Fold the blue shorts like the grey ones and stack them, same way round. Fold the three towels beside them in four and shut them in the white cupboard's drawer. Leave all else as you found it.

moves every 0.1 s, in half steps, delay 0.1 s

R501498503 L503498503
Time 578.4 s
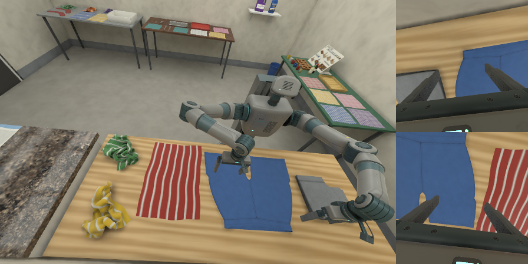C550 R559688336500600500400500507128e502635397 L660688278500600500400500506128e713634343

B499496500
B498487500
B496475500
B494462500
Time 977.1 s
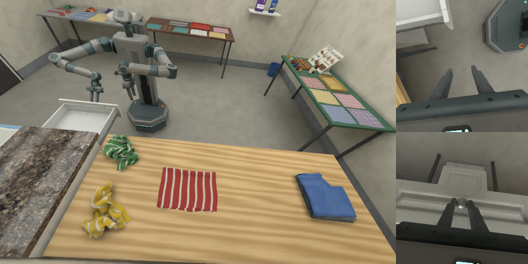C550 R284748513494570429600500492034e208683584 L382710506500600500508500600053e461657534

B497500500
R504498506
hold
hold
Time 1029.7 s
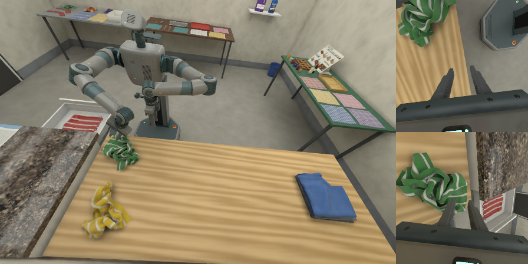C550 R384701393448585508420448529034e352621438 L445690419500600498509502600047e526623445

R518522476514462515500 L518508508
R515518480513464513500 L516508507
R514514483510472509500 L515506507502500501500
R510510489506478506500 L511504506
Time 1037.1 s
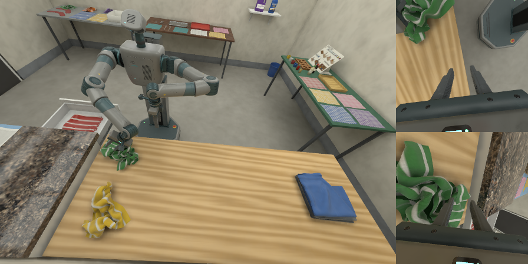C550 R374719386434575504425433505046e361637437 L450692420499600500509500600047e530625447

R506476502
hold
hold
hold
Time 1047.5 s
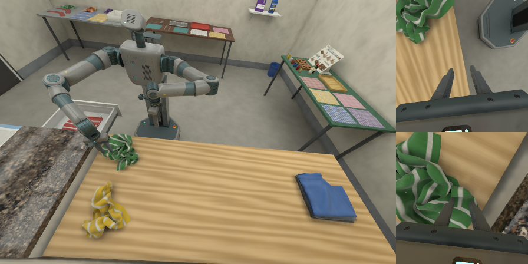C550 R364736387507600501402507480043e303645446 L450692421500600500509500600047e530625447

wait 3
R501506503500500500493
hold
R503506503500500500496
R505506504501500498500
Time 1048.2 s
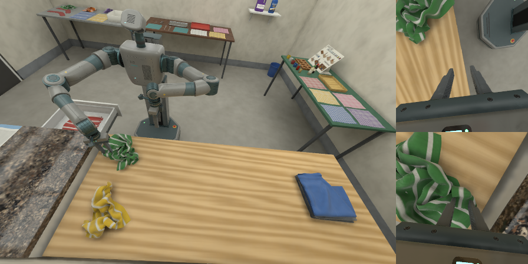C550 R364736387507600501402507479036e303645446 L450692421500600500509500600047e530625447

R507506504501502498495
R507506504
R507506504501500498495
R507506504501500496500
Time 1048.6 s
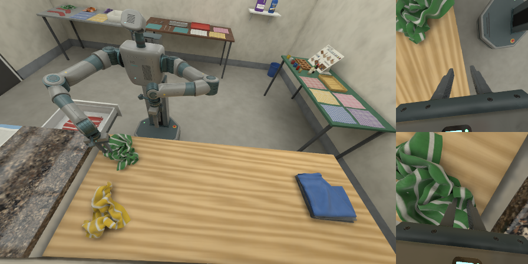C550 R365736387508600501402508480027e303645446 L450692421500600500509500600047e530625447

R507506504
hold
hold
hold
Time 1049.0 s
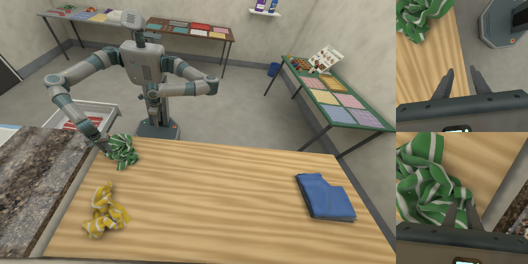C550 R366736387510600501402510480023e303646446 L450692421500600500509500600047e530625447

hold
R501504504502500501494
hold
R501504503502500501496
hold
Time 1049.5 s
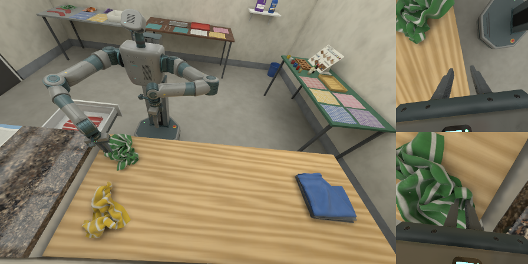C550 R366736388509600501402509480017e303646446 L450692421500600500509500600047e530625447

R503504503499500502495
hold
R503504503499500502497
hold
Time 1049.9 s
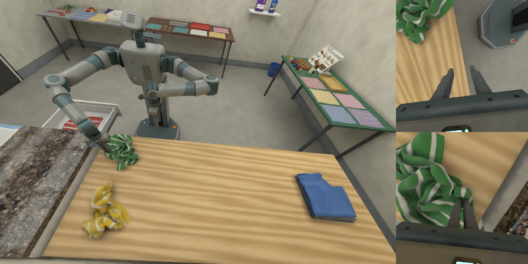C550 R366736388509600501402509480008e303646446 L450692421500600500509500600047e530625447

R503504503
hold
R503504503
hold
hold
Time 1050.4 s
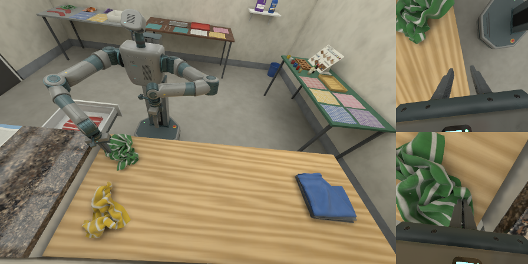C550 R367736388508600501402508480003e304645446 L450692421500600500509500600047e530625447

hold
R501498503499500502500 L491500503500494500500
R501494504 L481502506501486498500
R501490503501502504500 L465506512501474498500
R499484502500504506500 L453508514501464498500
R499482502500506506500 L444510516500458500500
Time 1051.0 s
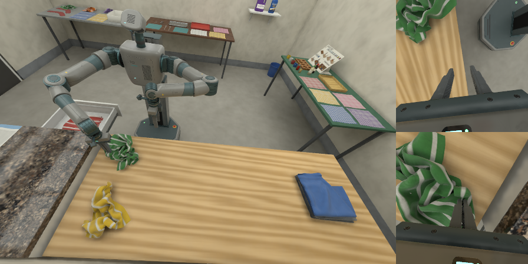C550 R367736388507600501402507480003e304645446 L447693421500600500503500600047e528625446

R497480501498508506500 L442510517500456500500
R499482502498508506500 L440510516500454500500e449490471
R500482500498506506500 L441512514500454500500e449494471
R500482500500506506500 L441512512500454500500e446492472
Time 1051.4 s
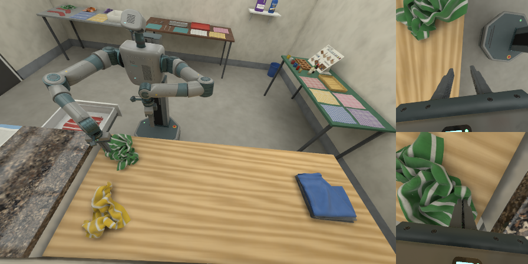C550 R367733388504600501401504484003e305643445 L439695423500600500480500598047e521624441

R499482497500506506500 L441514512500454500500e444498471
R499482497500510506500 L442514511500456500500e446502472
R499482497499514504500 L443514509498456499500
R497482497499518502500 L443514509498454499500
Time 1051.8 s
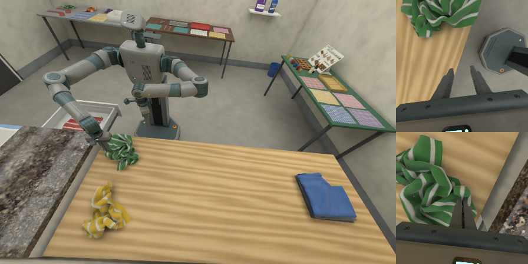C550 R367731387501600500401501488003e307640444 L430697425501600500456500590047e513623437

R496484494499520502500 L443514509500454500500
R494484492500520500500 L441516506499454502500
R495484490500522500500 L442516504499454502500
R494482487500522500500 L444518505500454500500
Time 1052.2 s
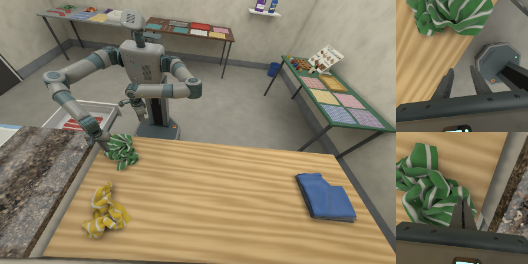C550 R366729386499600500400499496003e308639444 L422699426501600500438500578047e504623433

R492482487500522500500 L444518505500456500500
R490484486500522500500 L443518507500456500500
R490486486500522500500 L444520505498456499500e440502485
R490486484500522500500 L444520505498454499500
